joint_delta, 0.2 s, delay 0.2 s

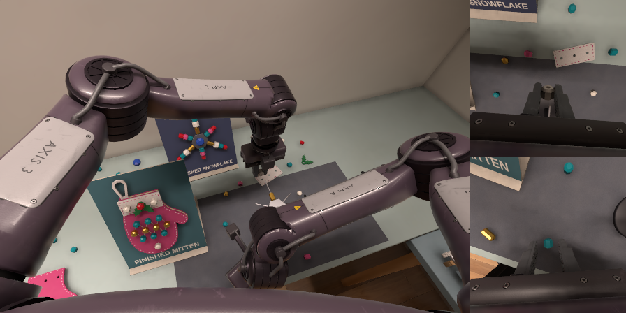R joints 69 21 -118 123 -58 -47 -40, 248 -16 845, 18 18 -97, 68 -73 -1, 32. L joints 89 -5 -111 65 -70 8 0, 495 -64 920, -1 0 -100, 32 -95 0, 19. Torso joints 809. Base. Head 2 54. Camera 129 0 1509, 58 2 -82, 3 -100 0

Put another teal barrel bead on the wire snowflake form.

R500500500500501500499500 L491481498485503494507481 B500500500
